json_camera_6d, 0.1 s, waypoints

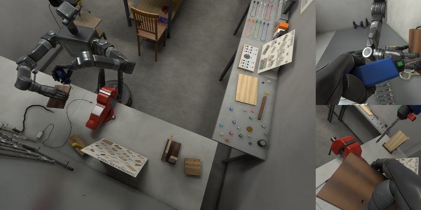R -720 -71 1174, 5 37 93, 100 6 -7, 96, tips 15 -19 120, 21 112 120, 4 112 123, -12 111 119, -28 105 102. L -595 -151 976, -50 86 14, 86 51 -5, 7, tips 16 -33 123, 22 -63 124, 4 -46 121, -13 -52 121, -27 -56 109. Base. Camera 1380, -1 -41 -91
{"right": {"position": [-0.720, -0.071, 1.174], "rotation": [0.083, -0.927, 0.366, 0.995, 0.060, -0.073], "gripper": 0.096, "thumb": [0.015, -0.019, 0.120], "index": [0.021, 0.112, 0.120], "middle": [0.004, 0.112, 0.123], "ring": [-0.012, 0.111, 0.119], "little": [-0.028, 0.105, 0.102]}, "left": {"position": [-0.595, -0.151, 0.976], "rotation": [0.114, -0.092, 0.989, 0.861, 0.505, -0.052], "gripper": 0.007, "thumb": [0.016, -0.033, 0.123], "index": [0.022, -0.063, 0.124], "middle": [0.004, -0.046, 0.121], "ring": [-0.013, -0.052, 0.121], "little": [-0.027, -0.056, 0.109]}, "base": [0.000, 0.000, 0.000]}

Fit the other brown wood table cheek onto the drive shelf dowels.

{"right": {"position": [-0.717, -0.089, 1.174], "rotation": [0.083, -0.922, 0.379, 0.996, 0.060, -0.072], "gripper": 0.096, "thumb": [0.012, -0.011, 0.122], "index": [0.021, 0.102, 0.124], "middle": [0.005, 0.106, 0.123], "ring": [-0.012, 0.105, 0.121], "little": [-0.028, 0.105, 0.102]}, "left": {"position": [-0.590, -0.172, 0.977], "rotation": [0.113, -0.085, 0.990, 0.861, 0.505, -0.055], "gripper": 0.000, "thumb": [0.017, -0.060, 0.112], "index": [0.021, -0.047, 0.119], "middle": [0.004, -0.045, 0.121], "ring": [-0.012, -0.050, 0.120], "little": [-0.027, -0.056, 0.109]}, "base": [-0.080, 0.000, 0.002]}
